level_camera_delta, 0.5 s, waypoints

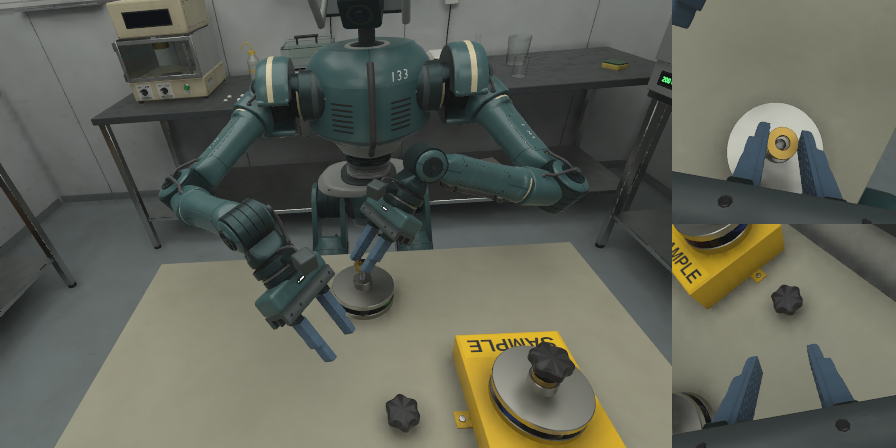R -34 451 355, 54 77 -34, -52 -2 -86, 45. L 14 457 535, -56 78 -29, -46 0 89, 28. Base. Camera 552, -4 57 82, 100 8 0

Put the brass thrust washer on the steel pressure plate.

L500510500500499500490 B500500500
